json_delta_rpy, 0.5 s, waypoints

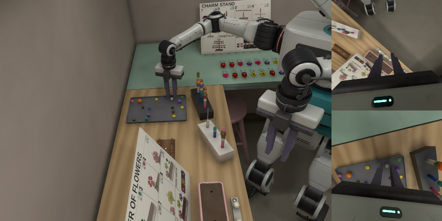R 250 -595 38, 0 0 -100, -33 94 0, 25. L 520 20 298, 0 0 -100, 0 100 0, 30. Base. Camera 1020 138 864, -53 -54 -66, -66 75 -9

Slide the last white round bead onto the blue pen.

{"right": {"position": {"x": -0.4, "y": 0.6, "z": -19.5}, "rotation": {"roll": 0.0, "pitch": -0.1, "yaw": 0.0}}, "left": {"position": {"x": -0.1, "y": 0.1, "z": 0.2}}, "base": {"forward": 0.3, "left": 0.0, "turn_left": 0.0}}
